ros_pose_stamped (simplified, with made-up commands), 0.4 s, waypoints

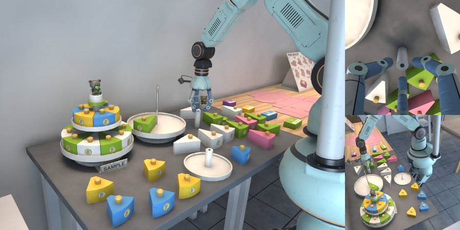R 496 -30 90, -1 0 -100, -1 -100 0, 39, tips 0 -27 147, 24 14 147, -24 14 147. Base. Camera -232 819 455, 68 -65 -34, -67 -74 5
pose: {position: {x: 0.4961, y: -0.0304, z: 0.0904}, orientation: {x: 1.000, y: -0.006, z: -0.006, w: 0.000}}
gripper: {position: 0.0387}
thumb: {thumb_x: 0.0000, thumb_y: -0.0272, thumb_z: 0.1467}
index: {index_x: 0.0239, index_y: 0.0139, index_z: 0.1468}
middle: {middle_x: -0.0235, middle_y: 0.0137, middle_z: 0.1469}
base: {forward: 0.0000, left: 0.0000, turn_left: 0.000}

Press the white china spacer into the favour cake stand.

pose: {position: {x: 0.4966, y: -0.0294, z: 0.0745}, orientation: {x: 1.000, y: -0.002, z: -0.001, w: -0.002}}
gripper: {position: 0.0258}
thumb: {thumb_x: 0.0000, thumb_y: -0.0229, thumb_z: 0.1467}
index: {index_x: 0.0198, index_y: 0.0111, index_z: 0.1469}
middle: {middle_x: -0.0193, middle_y: 0.0108, middle_z: 0.1469}
base: {forward: 0.0000, left: 0.0002, turn_left: 0.000}
